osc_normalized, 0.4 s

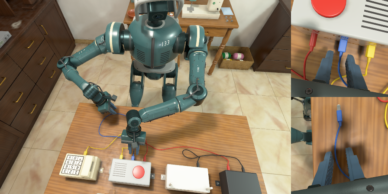R 362 -203 77, -7 35 -93, 98 19 0, 24. L 582 -55 73, 44 0 -90, -1 -100 -1, 24. Base. Camera 790 42 888, -55 -8 -83, -10 99 -2

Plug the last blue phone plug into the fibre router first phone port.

[-0.002, 0.292, -0.053, 0.000, 0.001, 0.014, 0.57, -0.207, 0.341, 0.129, -0.008, 0.008, -0.002, 0.57, 0.000, 0.000, 0.000]
